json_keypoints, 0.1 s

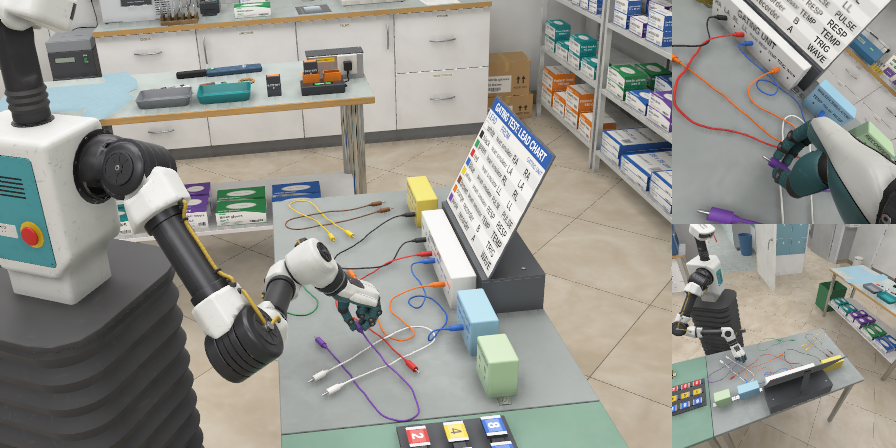R 324 -428 54, 6 6 -100, 70 -72 0, 7, tips 15 36 124, 24 57 125, 6 58 125, -10 43 56, -22 42 51. Base. Camera -944 -973 969, 82 37 -44, 39 -92 -6
{"arm": {"points": [316.5, -435.7, 174.0, 314.4, -418.8, 54.5, 332.9, -437.9, 54.4], "thumb": [15.2, 35.9, 123.6], "index": [23.7, 57.3, 124.9], "middle": [6.0, 57.7, 124.7], "ring": [-10.2, 42.7, 56.1], "little": [-22.0, 41.6, 51.1]}, "base": [0.0, 0.0, 0.000]}

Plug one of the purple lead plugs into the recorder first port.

{"arm": {"points": [305.6, -466.3, 183.4, 309.0, -452.9, 63.8, 318.5, -470.5, 63.7], "thumb": [17.4, 55.4, 116.1], "index": [21.7, 47.2, 121.8], "middle": [5.4, 48.8, 120.6], "ring": [-10.4, 42.7, 56.0], "little": [-21.7, 41.5, 50.7]}, "base": [0.0, 0.1, 0.000]}
